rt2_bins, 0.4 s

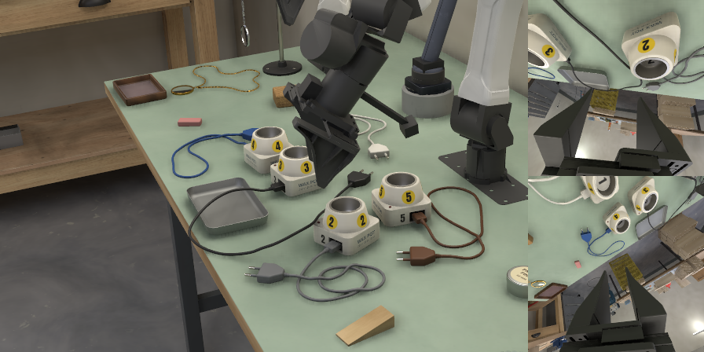R 278 10 1031, 55 17 -82, 20 92 33, 30. L 370 344 905, 56 -18 -81, 24 97 -6, 75. Camera 801 1421 1470, -27 -85 -44, -94 34 -7

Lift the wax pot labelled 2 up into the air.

0 141 193 99 160 152 120 152 119 150 115 119 82 116 0
